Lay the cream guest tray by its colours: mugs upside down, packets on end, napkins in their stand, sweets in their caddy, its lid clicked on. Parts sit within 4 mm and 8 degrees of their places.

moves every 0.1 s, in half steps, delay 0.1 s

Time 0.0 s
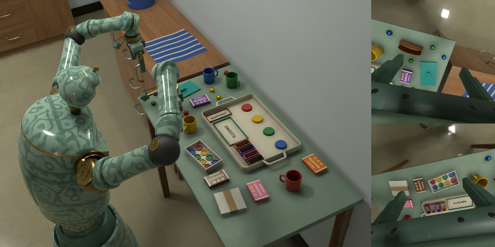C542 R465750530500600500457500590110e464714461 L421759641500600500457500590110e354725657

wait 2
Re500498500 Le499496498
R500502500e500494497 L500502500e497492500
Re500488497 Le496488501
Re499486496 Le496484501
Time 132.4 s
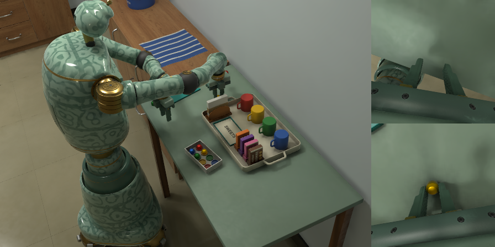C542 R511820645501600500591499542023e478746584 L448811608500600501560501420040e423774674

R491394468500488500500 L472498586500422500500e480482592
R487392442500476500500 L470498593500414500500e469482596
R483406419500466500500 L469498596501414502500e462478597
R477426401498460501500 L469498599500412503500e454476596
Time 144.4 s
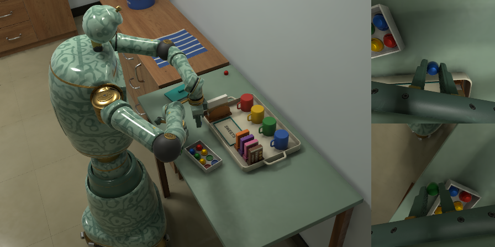C542 R464811547501600500530500595023e462734482 L486809586501600500489500599023e453751655

B513474431
B512477437
B510481447
B508485459
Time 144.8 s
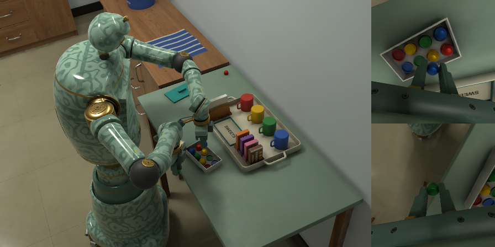C542 R461812520501600500548499588023e446734456 L490810554501600501509499600023e472751628

B505490474
B502496489
hold
hold
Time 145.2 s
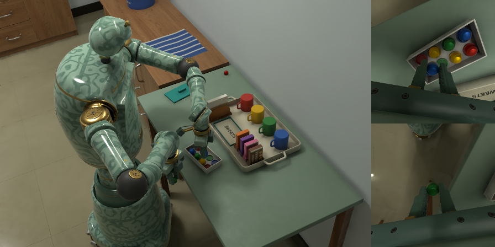C542 R459812512501600500554499584023e437734447 L490809544501600501516499599023e478751615

hold
hold
hold
hold
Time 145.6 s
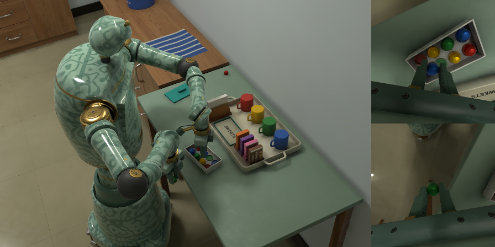C542 R459812512501600500554500584023e437734447 L490809544501600500516500599023e478751615

R522496489499508498500 L519504497
R549492474497518497500 L537508494
R578486458496532495500 L542512493500502500500
R600480447496544493500 L534514494
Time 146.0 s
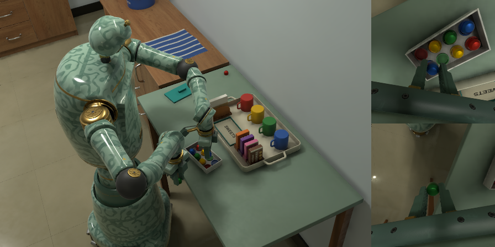C542 R466810508502600499561500579023e437733447 L495811543500600500516500599023e478752614

R609482442496550493500 L519508497
R604488443495550491500 L506502498
R579500457495540494500
R551508474496528495500
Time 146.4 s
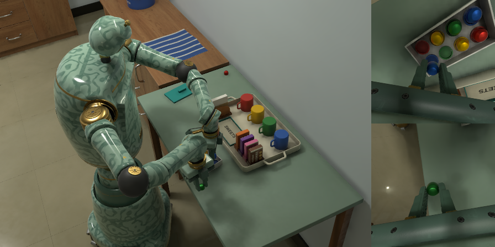C542 R488808496506600494585498553023e438732448 L499812543500600500517500599023e477753611

R526506488
hold
R499500498499500498500 L498498501
R497500500
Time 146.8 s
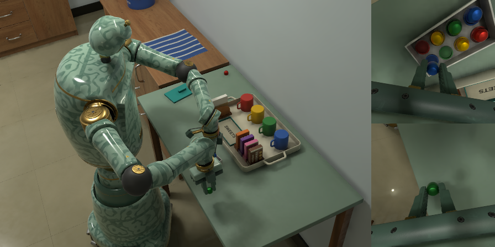C542 R493809494506600492589498545023e441732449 L499812543501600500517500599023e477753611

hold
hold
hold
L500510500
L502520499
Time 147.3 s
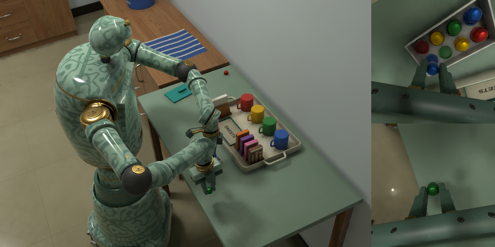C542 R493809494507599492589498545023e441732449 L499813543501600500517500599023e477753611

L499524498
L500524500
L500522500
L500518500
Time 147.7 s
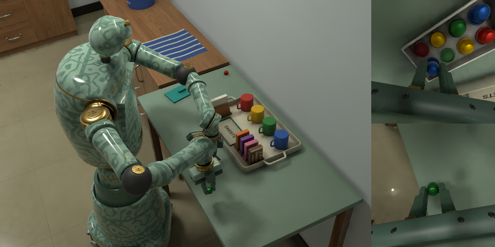C542 R493809494507599492589498545023e441732449 L499818543500600500516499599023e475755610

L500512500
L500506500
hold
L499500498500500500504
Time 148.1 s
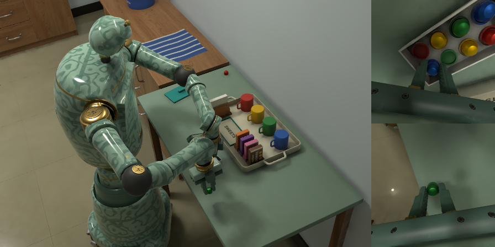C542 R493809494507599492589498545023e441732449 L500821543501600500517499599023e475757610

hold
L498498501
hold
hold
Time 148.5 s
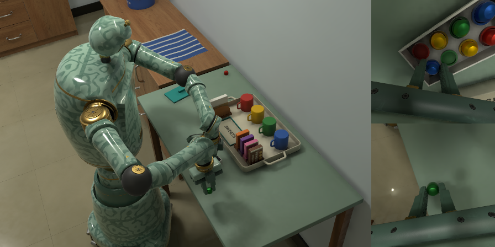C542 R493809494507599492589498545023e441732449 L499821543501600501517499599027e475757610

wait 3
L498498501
L496494501
L494478502
L494460502
L498450504
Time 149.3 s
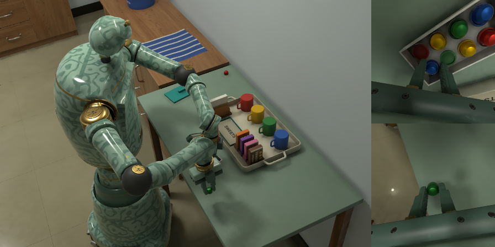C542 R493809494507599492589498545023e441732449 L499819543500600500517500599027e475756611

L499446511500498500500
L504434539500494500500
R500498506500502500500 L511426570501492502513
R500498527500512500500 L516432597501488502500
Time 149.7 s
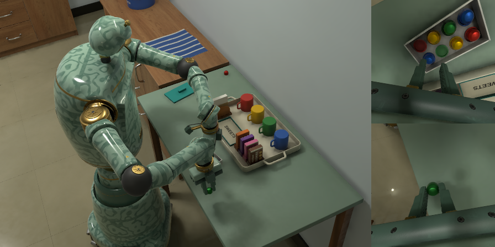C542 R493809494507599492589498545023e441732449 L499807546501600500515500599027e479750616

R499498551503526500500 L518448612501486502500
R501498577504548499500 L517462620501486502500
R502498594506568500500 L517470623501486502500
R501500605506578500500 L517476626501486502500e488488614
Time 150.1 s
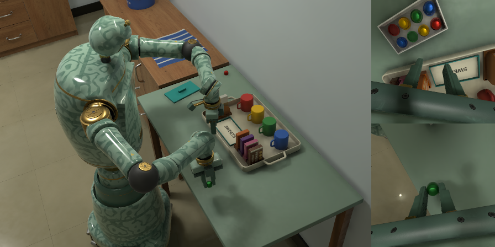C542 R493809504505600492597497526023e447734453 L503794569501600500505500600040e483741638

R501500608506578500500 L520482626501486502500
R501500608507578499500 L517488626501488502500
R501502605507578499500 L519490625500488500500
R502504597507580499500 L518494627501488502500
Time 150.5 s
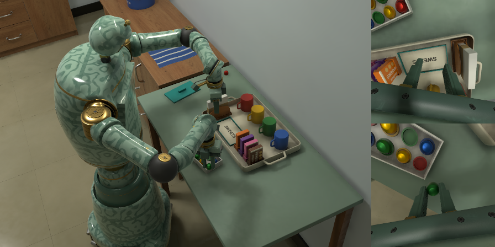C542 R494809526502600495595497469023e461739467 L507790595501600500496500600040e479739662

R501508587507576499500 L518498627501488502500e453504589
R501512568504558499500 L519502625501488502500e449506582
R501514547504538499500 L519504625501488502500e447506573
R501508523502520499500 L519506625500488500500
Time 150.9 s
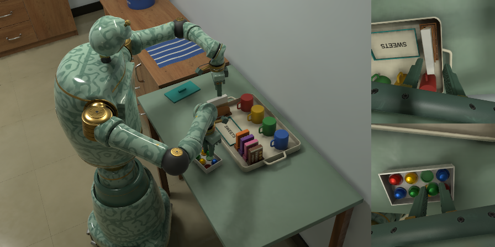C542 R494811545500600498566498425023e468747479 L510790623500600500487500599040e469739682

L519510625502488499500
L517512623502488499500
R499500498 L517516623501488502500
L517520623501486502500
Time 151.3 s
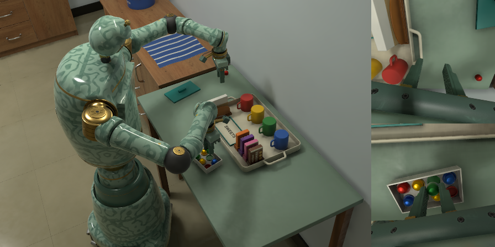C542 R495812548501600499559498419023e469749482 L514792650500600500478500598040e458740695

L519524622502486499500
L517532620502486499500
L518538617502486499500
L518550609502488499500
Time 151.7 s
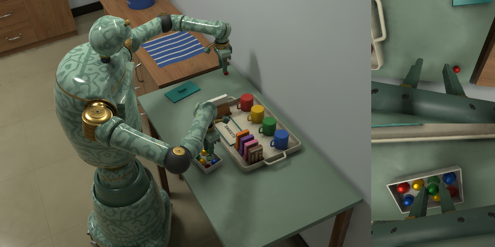C542 R494812548501600499559498419023e469749482 L518797676500600500468500595040e450742700

L516560597502490499500
L510560569502492499500
L506552540
L503530516
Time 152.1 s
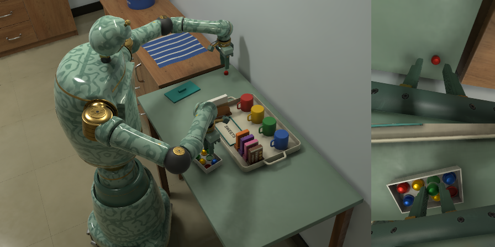C542 R495812548501600499559498419023e469749482 L521809697499600500461500592040e449746700

hold
hold
hold
R497512500 L502508499500500500497
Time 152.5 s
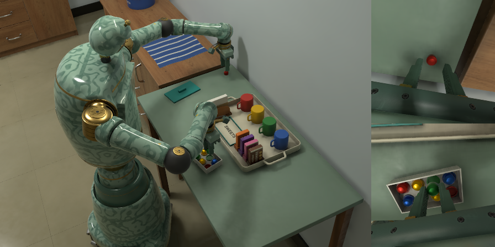C542 R495812548501600499559498419023e469749482 L521813699500600500461500592040e450748700

R496524498 L502518499500500500496
R496528498 L502526499500500500497
R499524498 L502526499
R500522500 L502522499500500500497
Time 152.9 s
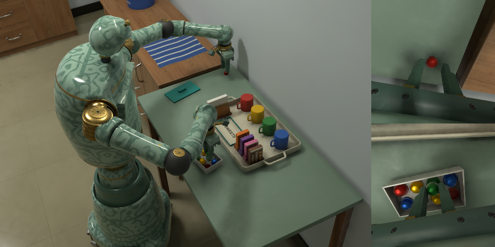C542 R494816548501600499559498419023e468751482 L522817699500600500461500592034e450749699

R500518500 L500518500
R498512501 L499514498500500500497
R498506501 L499508498
R499502498
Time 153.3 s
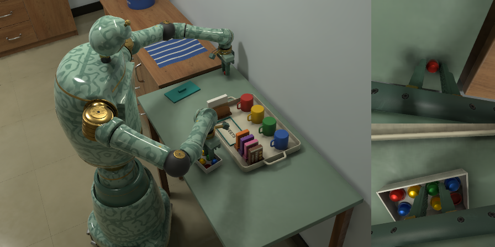C542 R494821548501600499559498420023e468753482 L522821699500600500461500592028e451751697

R499500498
hold
L500498500502500499497
hold
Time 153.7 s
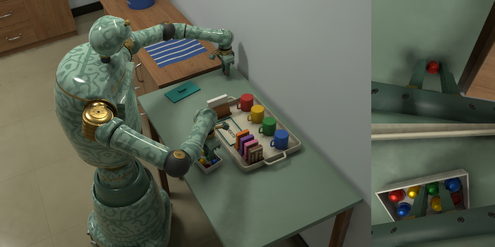C542 R494821548501600499559498419023e468754482 L522821699500600500461500592028e451751697

L498500501500500500497
hold
L499500498500500500497
hold
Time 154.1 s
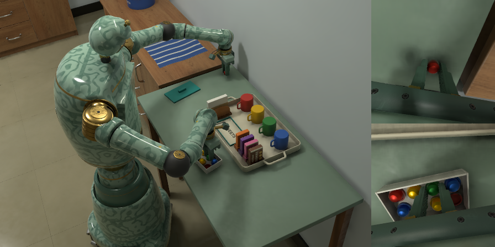C542 R494821548501600499559498419023e468754482 L522821699500600501461499592023e451751697

R500500500500500500504
L500500500500500500496
L500500500500500500508
hold
hold
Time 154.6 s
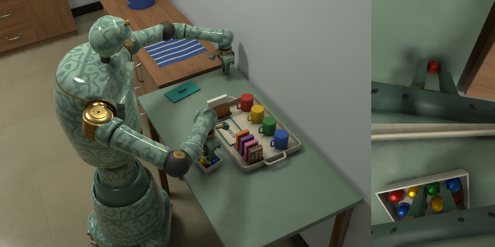C542 R494821548501600499559498420027e468754482 L522821699500600501461499592023e451751697

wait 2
R498480501 L499478498
R498462501 L498452494500502500500
R499456493 L493426474500512500500
R497462479 L488414447500524500500
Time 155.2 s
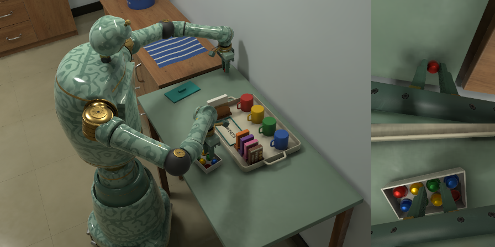C542 R494816548501600499559498419027e468752482 L522815698500600501462499593023e450749699

R497472444 L484420421500536500500
R496480413 L480434401500544503500
R495488390 L478450389500550503500
R494494383 L478460384498552501500
